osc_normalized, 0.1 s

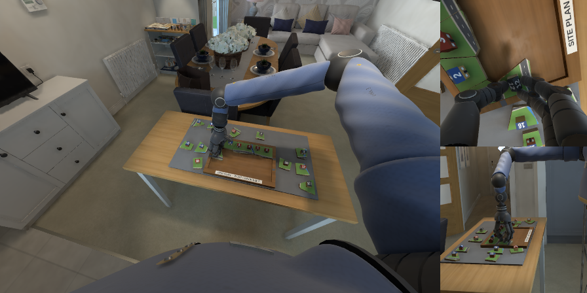R 687 -1 52, -1 5 -100, -78 63 4, 19, tips 0 -21 177, 15 22 179, -15 17 178. Base. Camera 135 -6 760, 63 -1 -77, -2 -100 0

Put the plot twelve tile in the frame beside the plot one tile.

[0.000, 0.000, 0.006, 0.000, 0.000, 0.000, 0.59, 0.000, -0.037, -0.006, 0.000, 0.024, -0.006, 0.000, 0.031, 0.000, 0.000, 0.000, 0.000]
